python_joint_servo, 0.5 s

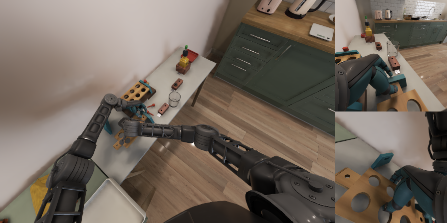R joints 39 2 -67 76 13 -62 40, 517 138 933, 1 -1 -100, 88 48 1, 65, tips 13 6 124, 24 86 126, 7 86 125, -10 43 56. L joints 57 12 -66 42 105 -68 -39, 569 11 961, -50 -24 -83, -46 89 3, 19, tips 15 -23 125, 15 -70 126, 7 -43 74, -10 -40 66. Torso joints 512. Base. Camera 216 -24 1655, 40 -16 -90, -38 -92 0
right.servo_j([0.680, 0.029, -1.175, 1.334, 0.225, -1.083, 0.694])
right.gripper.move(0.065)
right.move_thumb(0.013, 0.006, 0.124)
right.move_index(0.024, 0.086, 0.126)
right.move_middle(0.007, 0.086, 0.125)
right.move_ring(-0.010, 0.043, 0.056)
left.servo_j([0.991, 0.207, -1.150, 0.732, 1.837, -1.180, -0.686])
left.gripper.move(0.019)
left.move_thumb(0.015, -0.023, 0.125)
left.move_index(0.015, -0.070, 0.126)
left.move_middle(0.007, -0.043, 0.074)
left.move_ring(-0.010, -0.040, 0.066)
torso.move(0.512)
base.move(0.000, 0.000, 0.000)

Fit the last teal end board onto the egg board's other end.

right.servo_j([0.681, 0.028, -1.175, 1.334, 0.227, -1.084, 0.692])
right.gripper.move(0.050)
right.move_thumb(0.015, 0.027, 0.123)
right.move_index(0.023, 0.077, 0.125)
right.move_middle(0.007, 0.075, 0.123)
right.move_ring(-0.011, 0.042, 0.057)
left.servo_j([1.033, 0.439, -1.134, 0.991, 1.721, -1.129, -0.868])
left.gripper.move(0.017)
left.move_thumb(0.015, -0.024, 0.125)
left.move_index(0.015, -0.070, 0.125)
